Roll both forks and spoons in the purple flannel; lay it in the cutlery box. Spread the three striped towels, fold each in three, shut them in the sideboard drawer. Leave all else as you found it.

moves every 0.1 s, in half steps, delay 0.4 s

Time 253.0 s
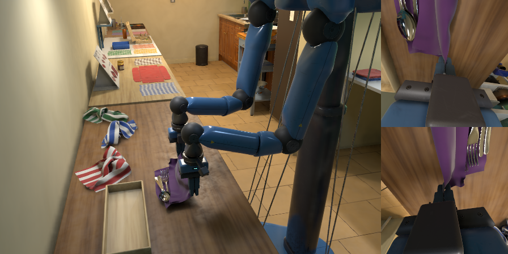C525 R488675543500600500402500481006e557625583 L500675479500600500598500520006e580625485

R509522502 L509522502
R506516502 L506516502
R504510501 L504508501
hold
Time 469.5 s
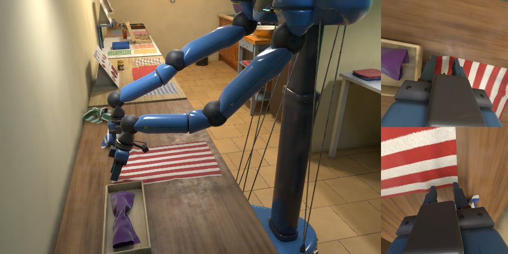C525 R417681580500600500402500480042e484585604 L421679516463593493481500598043e522616523

R491502496498522506500e507520500
R488502493498530506500e519536504
R489504492497536508500e516536502
R486502492496542509500e519532504
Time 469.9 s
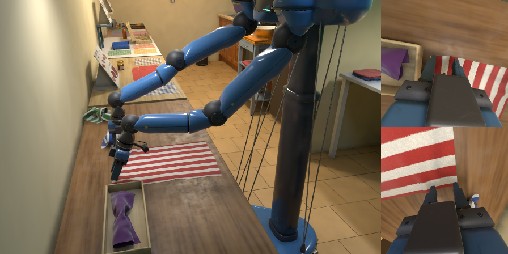C525 R416681580499600500401499485042e484585603 L421679517463593493481500598043e522616523

R484498491494546511500e522536504
R486498489493550512500e525542504
R488498489490554513500e526544505
R492496491488556513500e528544506
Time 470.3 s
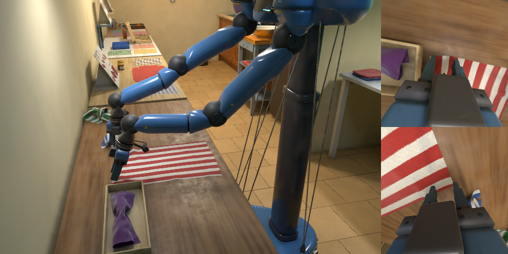C525 R413681578493600499401493510042e486590604 L421679517463593493481500598043e522617523

R493492492486558512500e530542507
R495490494484556511500
R498490496484554511500
R500490497483550510500
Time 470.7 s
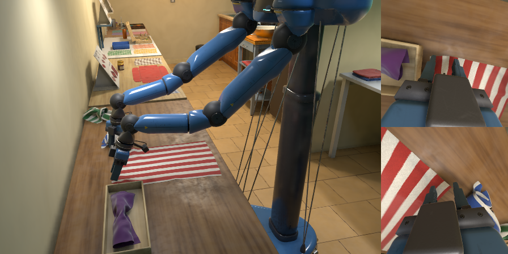C525 R410681576483599497414487548042e491599604 L421679517463593493481500598043e522617523

R502488497483546510500
R504488498484542508500
R504488498485536506500
R504488498488530506500
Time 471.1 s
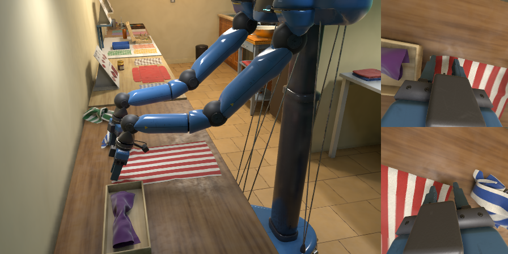C525 R409679575473596495443488581042e498608606 L421679517463593493481500598043e522616523

R504492498489522504500
R503496500493514502500
R502496501497508500500
hold
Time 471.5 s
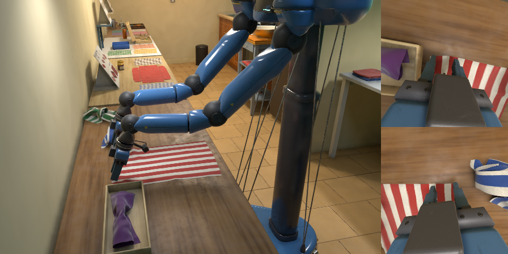C525 R410676575466594493471496596042e504615608 L421679517463593493481500598043e522616523

hold
hold
hold
hold
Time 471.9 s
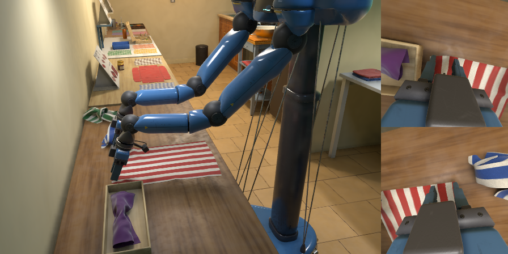C525 R411675574464593493481500598042e506617608 L421679517463593493481500598043e522616523

R502500501
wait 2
R501508498 L501502498
R500520497 L501508496
R495530496499500502500 L499514494
R495536496 L499516494
R497532498 L499518494
R500524500 L500516497
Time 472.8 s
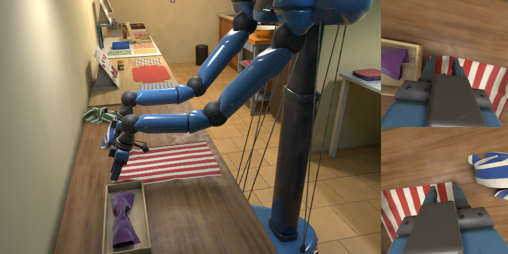C525 R411676574464593493481500598042e506617608 L421679517463593493481500598043e522616523

R500518500 L500514500
R500512500 L500514503
R500506500 L502510501
L500504500
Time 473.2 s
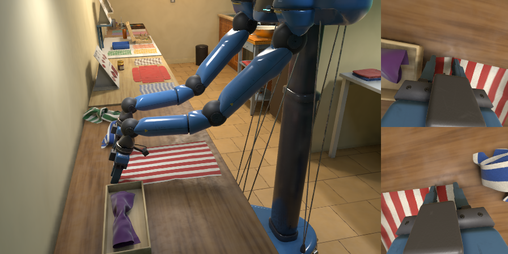C525 R410684574463593492481500598042e504615608 L420683515463593493481500598043e521615523

L500504500
hold
hold
R500502500500500500496 L499504502500500500496
